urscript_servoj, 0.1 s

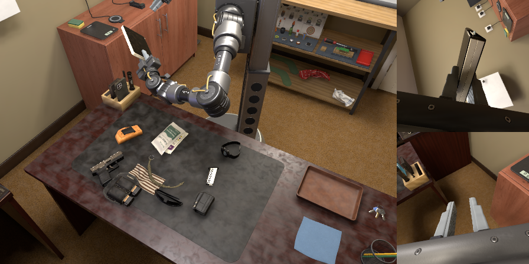R joints 88 78 -99 129 -26 -12 -90, 513 -303 1030, 63 53 -57, 64 -77 0, 24. L joints 14 78 -42 121 13 31 113, 454 275 1089, 44 -89 13, 66 22 -72, 16. Torso joints 753. Base. Camera 113 1459 1890, 5 -67 -74, -100 -7 1
servoj([1.5420, 1.3656, -1.7338, 2.2493, -0.4517, -0.2169, -1.5748]) # right
rq_move(199) # right
servoj([0.2444, 1.3634, -0.7365, 2.1199, 0.2211, 0.5333, 1.9695]) # left
rq_move(218) # left
set_torso([0.753])
set_base([0.000, 0.000, 0.0000])

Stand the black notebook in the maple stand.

servoj([1.5418, 1.3665, -1.7340, 2.2498, -0.4510, -0.2166, -1.5760]) # right
servoj([0.3976, 1.3169, -0.7172, 2.0473, 0.0309, 0.6457, 1.9140]) # left
rq_move(255) # left
